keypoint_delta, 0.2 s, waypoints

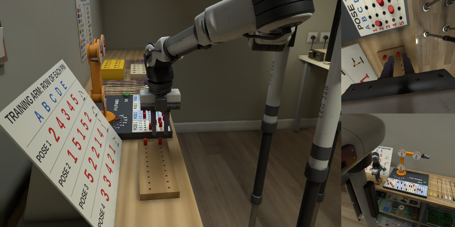R -27 367 778, 0 100 1, 99 0 11, 24. Camera 430, 0 37 93, 100 -1 0

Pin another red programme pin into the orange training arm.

R500505500500500499500500499
